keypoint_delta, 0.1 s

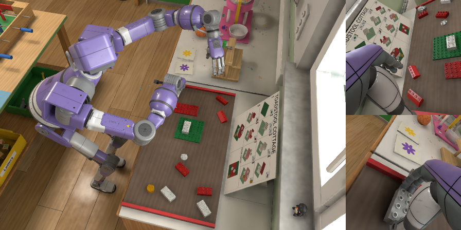R 25 1260 1049, 0 100 -1, 38 1 93, 59, tips 15 11 124, 24 85 125, 6 85 125, -10 40 65. L 195 1070 1063, 0 100 0, -28 0 96, 96, tips 15 12 123, 21 -106 124, 4 -106 125, -13 -107 122. Base. Camera 1290, 0 81 58, 100 0 0

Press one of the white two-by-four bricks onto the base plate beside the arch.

R504491492506500515493500485t503540490i498479498m499480496r500500498 L500500500 B500500500
